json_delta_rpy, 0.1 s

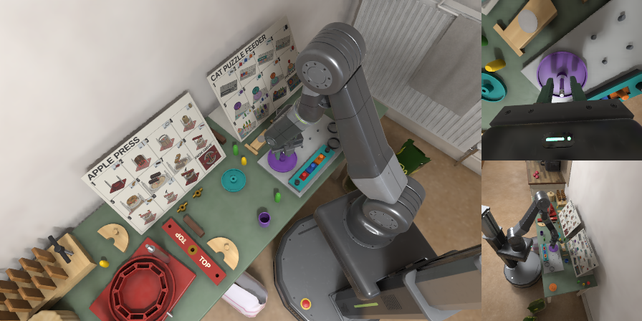R 407 121 54, 0 0 -100, -11 -99 0, 33. Base. Camera -38 448 1068, 43 -15 -89, -39 -92 -3

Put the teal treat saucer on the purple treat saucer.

{"arm": {"position": {"x": 0.3, "y": 1.5, "z": 16.4}, "rotation": {"roll": 0.0, "pitch": 0.0, "yaw": 0.5}}}
